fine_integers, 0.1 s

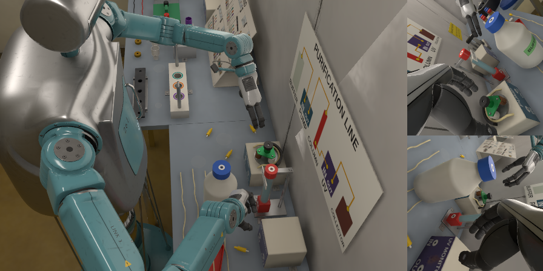R 420 -206 184, 46 -9 -88, 20 98 0, 35, tips 15 22 124, 21 72 125, 4 71 125. L 480 130 216, 21 -5 -98, -16 98 -9, 70, tips 15 -5 124, 21 -89 125, 4 -91 125. Base. Camera 252 -710 1146, 6 64 -77, 100 -8 1
41984,-20629,18383,2607,26407,-688,3496,1520,2173,12414,2105,7197,12510,417,7141,12531,47953,12953,21591,-2565,29205,-1040,7042,1543,-456,12439,2105,-8907,12550,417,-9090,12529,0,0,0

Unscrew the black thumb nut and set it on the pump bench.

42616,-20239,17969,1344,26490,-370,3498,1526,2102,12432,2102,7113,12536,419,7160,12537,50741,9363,19187,-2804,30378,-487,4940,1542,-1693,12440,2106,-7759,12552,417,-7882,12529,-12,-7,1
